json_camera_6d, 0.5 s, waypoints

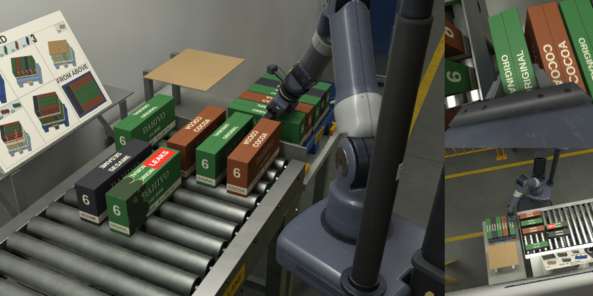R 135 -99 1652, -45 49 75, 46 -60 66, 58. Base. Camera 1699, 0 -85 -52
{"arm": {"position": [0.135, -0.099, 1.652], "rotation": [-0.770, -0.637, -0.043, 0.456, -0.596, 0.661], "gripper": 0.058}, "base": [0.000, 0.000, 0.000]}

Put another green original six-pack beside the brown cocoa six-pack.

{"arm": {"position": [0.135, -0.098, 1.653], "rotation": [-0.772, -0.634, -0.048, 0.453, -0.601, 0.659], "gripper": 0.073}, "base": [0.000, 0.000, 0.000]}
